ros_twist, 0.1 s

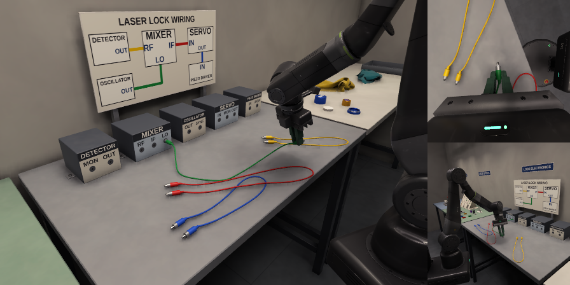R 443 43 70, 4 -34 -94, -99 -10 0, 12. Base. Camera -213 598 462, 83 -33 -44, -37 -93 0

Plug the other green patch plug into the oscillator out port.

twist: {linear: {x: 0.122, y: 0.169, z: 0.042}, angular: {x: 0.00, y: 0.00, z: 1.16}}
gripper: {position: 0.000}
cmd_vel: {linear: {x: 0.000, y: 0.000}, angular: {z: 0.00}}
